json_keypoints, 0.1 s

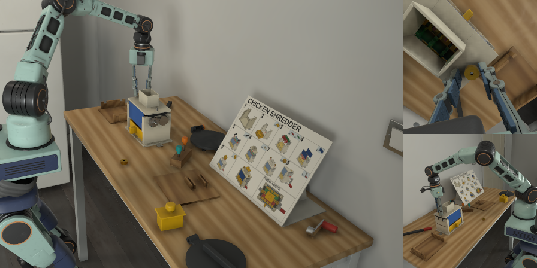R 531 251 171, -1 -1 -100, -86 50 0, 36. Base. Camera -181 -1383 827, 48 77 -43, 86 -50 7
{"arm": {"points": [532.1, 252.3, 291.5, 555.5, 236.8, 171.5, 507.1, 265.1, 171.5]}, "base": [0.0, 0.0, 0.000]}

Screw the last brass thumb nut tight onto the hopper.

{"arm": {"points": [532.0, 252.3, 297.5, 555.5, 236.7, 177.5, 507.1, 265.1, 177.5]}}
